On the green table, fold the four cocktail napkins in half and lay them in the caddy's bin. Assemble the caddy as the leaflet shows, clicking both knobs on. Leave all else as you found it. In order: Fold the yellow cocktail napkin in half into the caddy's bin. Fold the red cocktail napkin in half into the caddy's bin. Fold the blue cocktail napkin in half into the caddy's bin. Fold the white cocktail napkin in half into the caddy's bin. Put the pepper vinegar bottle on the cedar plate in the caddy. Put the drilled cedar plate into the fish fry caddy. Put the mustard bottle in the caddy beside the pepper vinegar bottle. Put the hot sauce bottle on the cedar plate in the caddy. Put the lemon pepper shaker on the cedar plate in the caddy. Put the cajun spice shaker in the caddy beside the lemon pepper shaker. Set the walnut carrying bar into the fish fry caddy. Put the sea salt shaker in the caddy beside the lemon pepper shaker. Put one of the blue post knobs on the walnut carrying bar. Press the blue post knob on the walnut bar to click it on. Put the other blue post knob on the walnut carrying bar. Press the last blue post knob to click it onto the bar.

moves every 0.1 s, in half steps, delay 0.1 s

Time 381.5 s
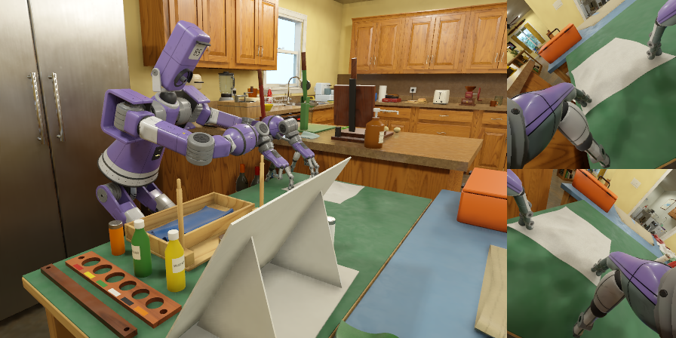C515 R528601575496600503578504438096t515488623i524606624m506606626r490540566e455559537 L558602614497600503422496562096t515512623i524394624m507394625r490459566e493561684

hold
Rm500497501
B492501500
Lm500505501 B478503500
B463506500
Rm499491502 Lm500509502 B453508500
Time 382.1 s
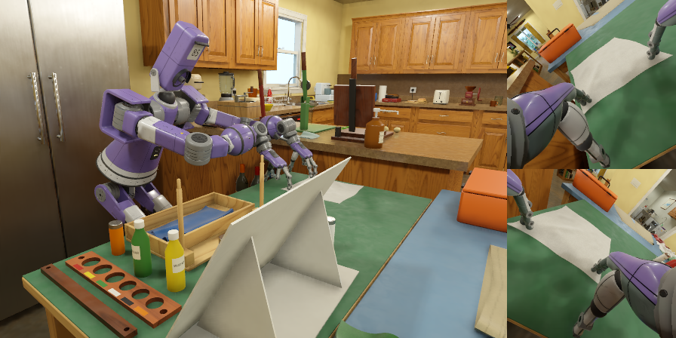C515 R522602579496600503578504438096t515488623i524606624m507612624r490540566e449559541 L552602618497600503422495562096t515512623i524394624m506391625r490459566e487561689

Rm499489502 Lm500510502 B452508500
B461506500
Rm500491501 B477503500
Lm500506501
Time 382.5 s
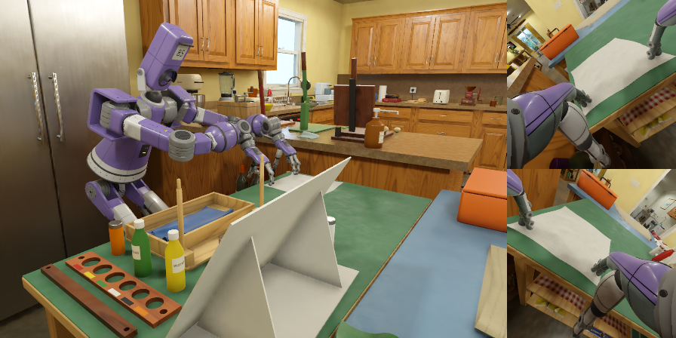C515 R507601590496600503578505438096t515488623i524606624m506604626r490540566e435560551 L537601628497600503422495562096t515512623i524394624m506397626r490459566e473561698

hold
Rm500498500 Lm500503501
Rm500502501 Lm500498500
Rm500504500 Lm500496500
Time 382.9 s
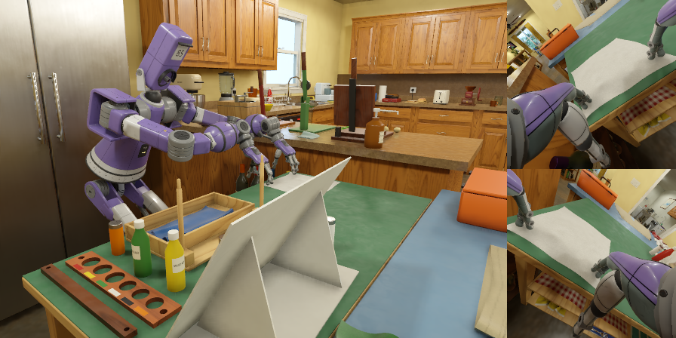C515 R508601589496600503578505438096t515488623i524606624m506599626r490540566e435559551 L538601627497600503422495562096t515512623i524394624m506401626r490459566e474561698

Rm500505500 Lm500495500
Rm500506500 Lm500494500
Rm500507500 Lm500493500
Rm500508500 Lm500492500
Rm501509500 Lm500491499
R503502500500500500500m501509499 L503502500500500500500m500490499
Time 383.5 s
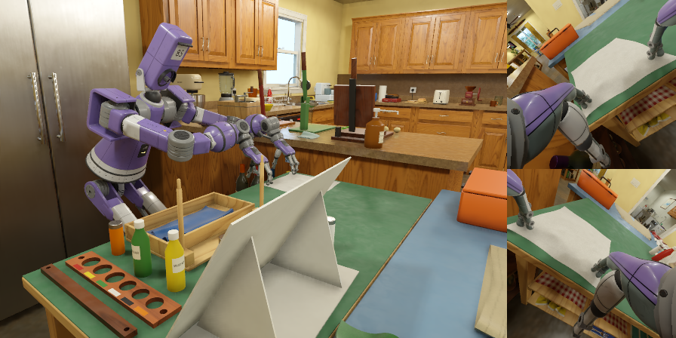C515 R508601589496600503578505438096t515488623i524606624m506601626r490540566e435559551 L538601628496600503422495562096t515512623i524394624m506399626r490459566e473561698

Rm501510499 Lm500489499
Lm500493499
Lm500499500
Lm500502500
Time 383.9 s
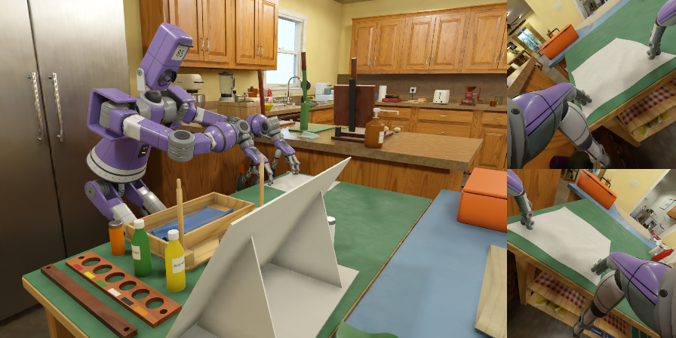C515 R508602589496600503578504438096t515488623i524606624m507610625r490540566e435559551 L538602628497600503422496562096t515512623i524394624m506389625r490459566e473561698

Rm500501500 Lm500504500
R494502503m500499500 L494504503m500504500
R490504507 L489506509m500504500
R487504510m500497500 L485506513m500504501
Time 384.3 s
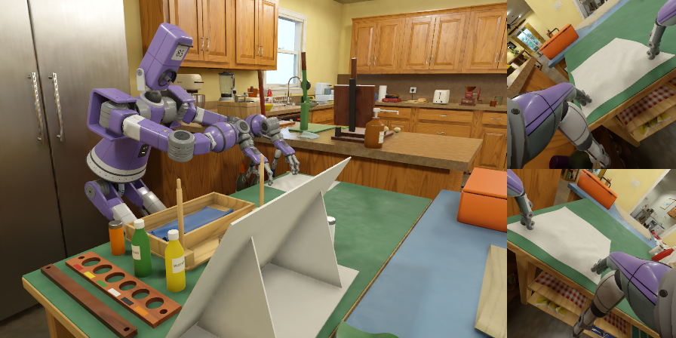C515 R507602590497600503578504438096t515488623i524606624m507612625r490540566e435560551 L537602628497600503422496562096t515512623i524394624m506390624r490459566e473561699

R485504513m499495500 L483506514
R482504513m499494501 L482506516m500506501
R482504513m499493501 L480506514m500507502
R483504514m500493501 L480506514m500509502
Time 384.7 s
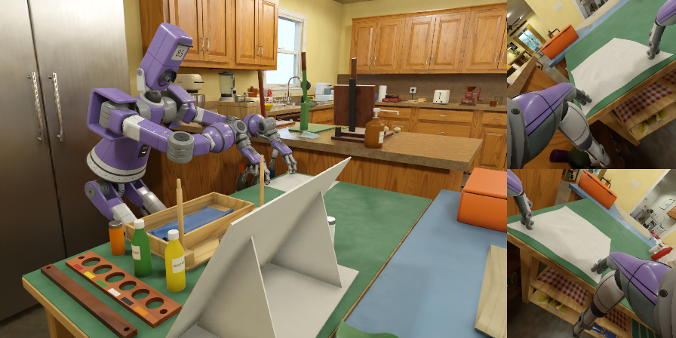C515 R504602592497600503578504438096t515488623i524606624m506611624r490540566e435561550 L534602631498600503422496562096t515512623i524394624m506390624r490459566e471560704

R485504513m500492501 L482506516
R485504513m500492502 L483506514m500510502
R487506510m500492502 L485506513
R493506507m500492502 Lm499511502
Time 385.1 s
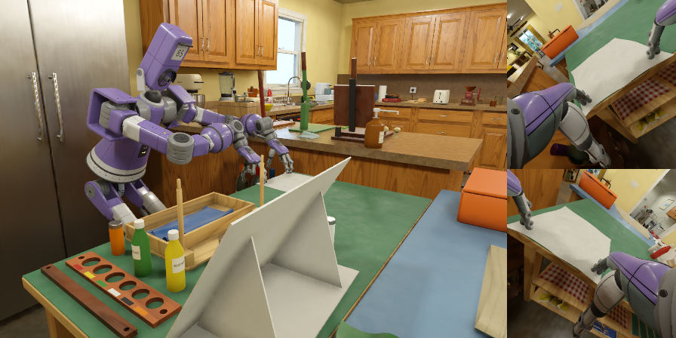C515 R501602594497600502578504438096t515488623i524606624m506610624r490540566e434562551 L531602633498600502422497562096t515512623i524394624m507391625r490459566e468559707

Rm500491502
Rm500490502 Lm499510502
Lm500510502
Rm500489503 Lm500510502
Rm500488503
hold
R497506503m500487502
R497504503t500502501i500494502m500491502 Lt500493502i500506502m500506501
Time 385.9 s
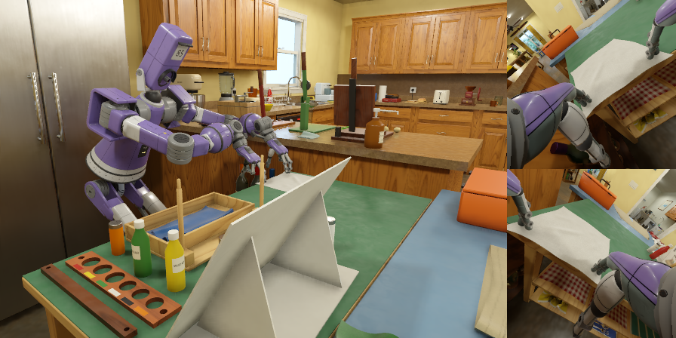C515 R501602594498600502578503438096t515488623i524606624m506608625r490540566e434562551 L531602633498600502422497562096t515512623i524394624m506394625r490459566e468559707

R497496503500500500500t500507502i500487502m500496501 L497498503500500500500t500487501i500513501m500502500
R497484503496500496500t500511501i500484501m500498500 L499486501496500496500t500484501i500516501m500501500
R499482501491500489500t500513501m500501500 L501482501490500490500t500488500i500512500m500499500
R500486500487500485500t500511499i500491499m500502499 L504488499487500485500t500489500i500511500
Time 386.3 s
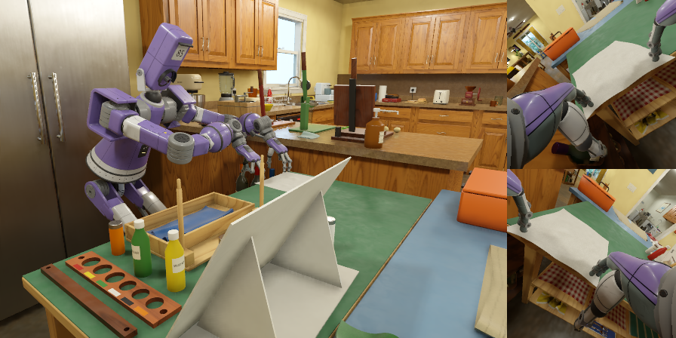C515 R501599595502600498578498438083t515499625i524590625m506605626r490540566e435561551 L531600634501600499422502562078t515496624i524410625m506395625r490459566e467559709

R503496497484500482500t500510500i500490500 L507496499484500482500t500498500i500501500m500501500
R504500496483500477500t500511500i500494500 L510502499481500479500t501494500i500502500m500506500r500500499
R506504491480500475500t500506500i500495500 L511504500479500473500t500496500i500503500m500504500r500501500
R506508489477500472500t500504500e499500499 L510506499477500472500t500496500m500508500
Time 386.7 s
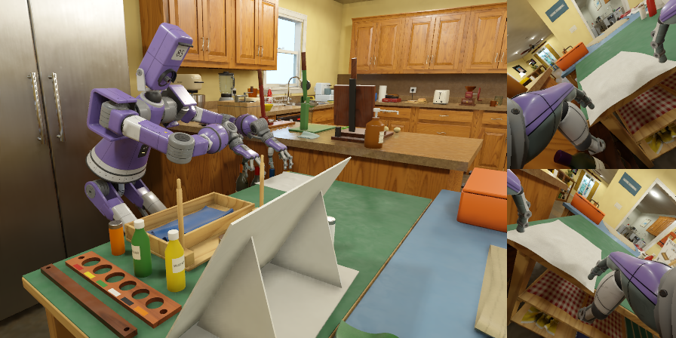C515 R502599593517598486576478439068t515511625i524581625m506606625r490540566e434562551 L533600633517598486424522561068t515489624i524415625m506398625r490460565e462559715

R506512491476500470500t500503500e500502503 L508512497476500470500t500497500i500505500m500511500r500500501
R504516496476500470500t500502500i500499500m500497500e500508508 L506518497476500470500t500497500i500504500m500512500
R504522499479500473500t500499500m500498500e499514513 L503522494477500472500t500498500m500512500
R506526497480500475500t500501500m500493500e499516513 L504524493480500475500m500512500
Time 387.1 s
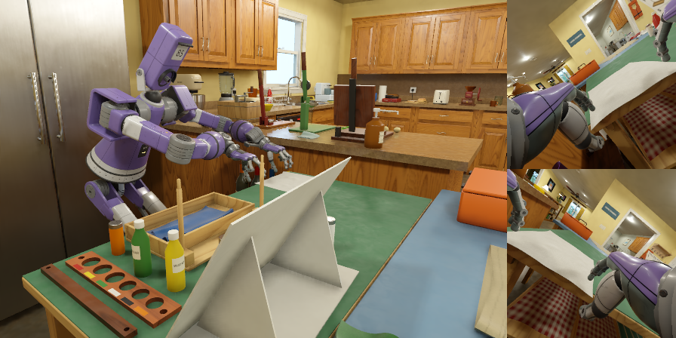C515 R504602591536588470569453445064t515513624i524579625m506604625r490540566e434563552 L535602631536588471431547555055t515486624i524420625m506411625r490460566e456563719

R511526491484500479500m500489500 L510528490484500479500t500499500i500502500m500501500
R515524487487500485500m500487500 L517526489489500483500t500493499i500504499m500500499r500500498
R524514481493500490500m500488500 L525516483493500490500t500500499i501500500m500504500r500500499
R528508477m500488500 L528508477t500498500i500501500m500505500
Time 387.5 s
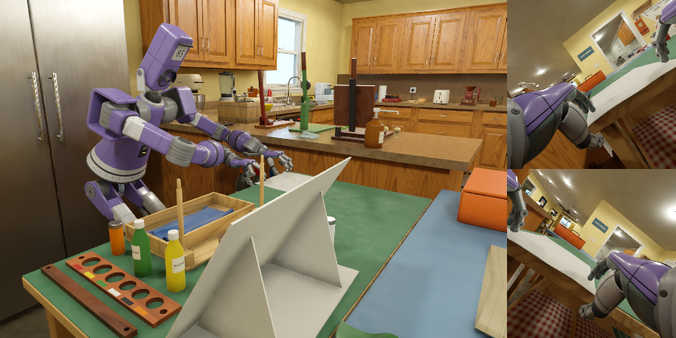C515 R507606588546580462563440450056t515514624i524579625m506591625r490540566e434566554 L539606629546581463437559550047t515482624i524423625m506416625r490460565e453574715

R521502481t500498500m500492500 L521500481t500504500i500498500m500505500r500500501
Rt500504500i500498500m500501500r500500499
Rt500501500i500500501m500499500r500501500 Lt500502500m500501500
R500498500t500500499i500499500
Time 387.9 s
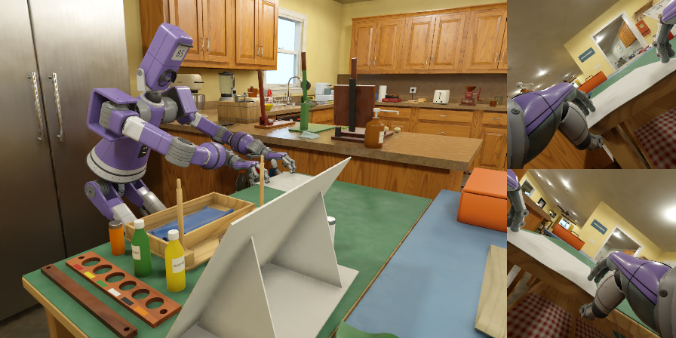C515 R510606586547580462563440450051t515515625i524578625m506586625r490540566e434566553 L542606626546580463437559550049t515486624i524421625m506421625r490460566e455575712

Rt500503500i500498500m500494500r500500499
Rt500499500i500501500m500497500r500499500
Ri500501500m500497500 L500498500
R503496500501498501500t500498500r500500501 L503494500
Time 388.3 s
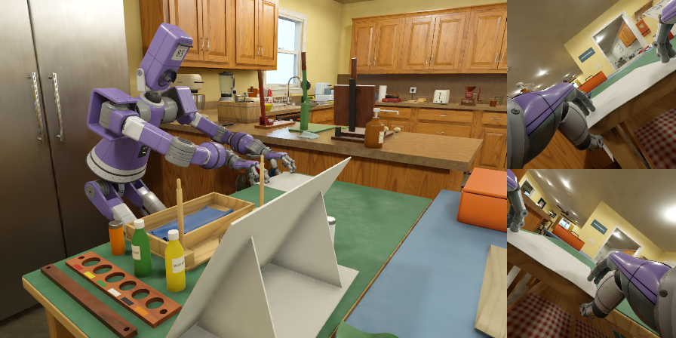C515 R510606586547580462563440450050t515515624i524579626m506581625r490540566e434565553 L541606626546580463437559550049t515486624i524421625m506421625r490460566e455575712

R504492499 L506492497501500501500
R506490497503500503500m500499500 L506490497503500503500
R504492496503500506500 L506488497504498504500
R504490496503500506500 L506488497504498504500
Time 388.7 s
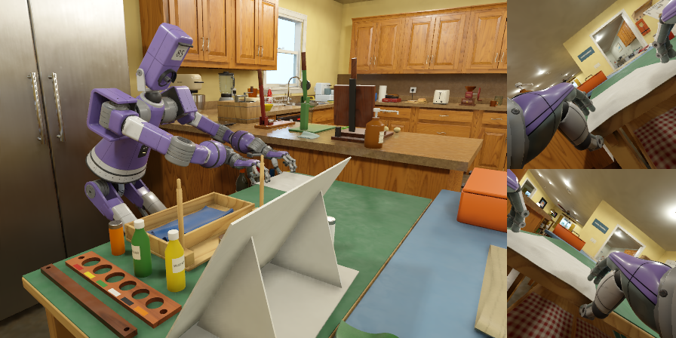C515 R511604586545582464564442449050t515514624i524579625m506580625r490540566e434564552 L543604626545582464436557551049t515486624i524421625m506421625r490460566e457572712

R504488496504500504500 L504488496504500504500
R504490499506500506500 L504488496504500507500
R504488499506500506500e503484494 L503488497504500507500
R503488497503500506500 L503490497504500504500
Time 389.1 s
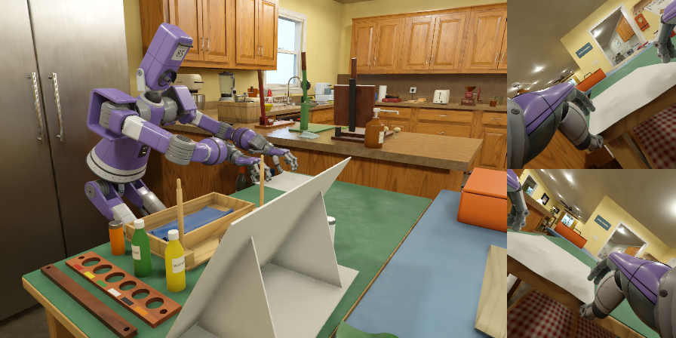C515 R512602585542585467566447447050t515514624i524579625m506579625r490540566e434562551 L543602625542585467433553552049t515486624i524421625m506421625r490460566e460569712

R503488497501500504500 L501488499503500503500
R503490497503500503500 L501488499503500503500
R503488497503500503500 L503486497
R504488496 L504490496501500501500e510484499
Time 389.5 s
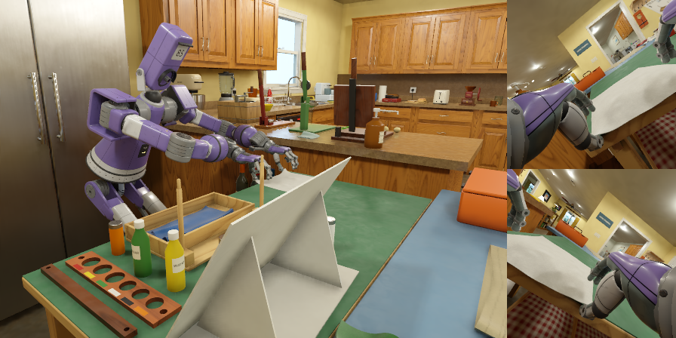C515 R512600585540586469568449447050t515514624i524579625m506579625r490540566e435560550 L544600625540586469433551553049t515486624i524421625m506421625r490460566e461567711

R506490494 L507492496e511486497
R507492493 L507492496e508492497
R508494494 L506494494e506500494
R508496494 L510494493e506502491
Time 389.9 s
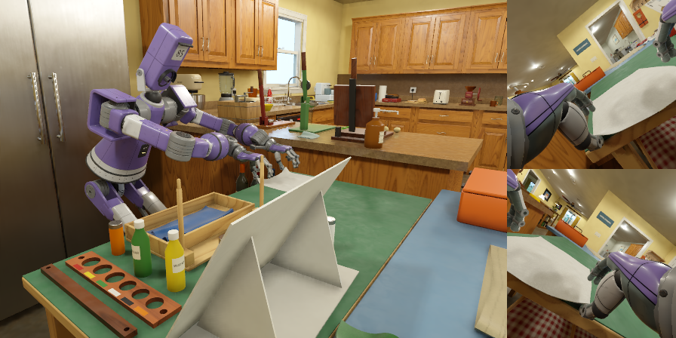C515 R514598583539586469568450447050t515514624i524579625m506579625r490540566e435559550 L545598624540586469432550554049t515486624i524421625m506421625r490460566e463565711

R508498494 L510498493
R508500494 L507500493
R507500496 L504500496
R501500499
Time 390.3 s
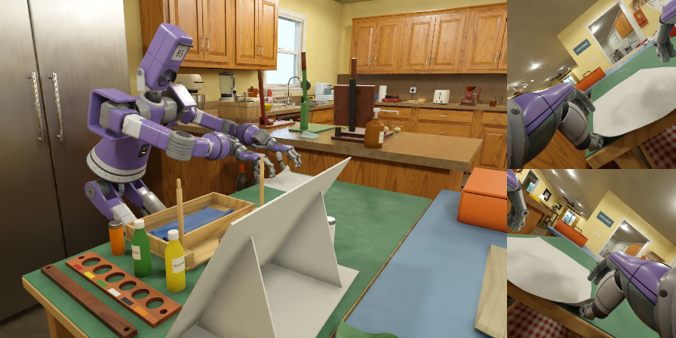C515 R515598582539586469568450447050t515514624i524579625m506579625r490540566e435559550 L546598622540586469432550554049t515486624i524421625m506421625r490460566e464565709

hold
hold
R500502500503500503500t500502500i500498500m500498500 L501502499501502504500t500498500i500501500m500502500
R500506500506500506500t500503500i500499500m500499500 L501504499506502508500t500497500m500501500
R500506500509500508500t500507500i500496500m500497500r500500498 L500504500507500510500t500492499i500503500m500503499r500500498
